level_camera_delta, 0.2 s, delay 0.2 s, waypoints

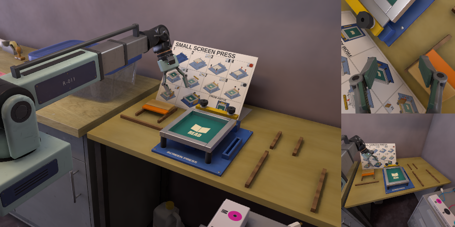R 50 521 1259, 39 88 -27, -90 30 -31, 69. Base. Camera 644, 2 45 89, 100 -4 0

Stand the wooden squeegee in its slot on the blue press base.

R434530537458427508500 B500500500
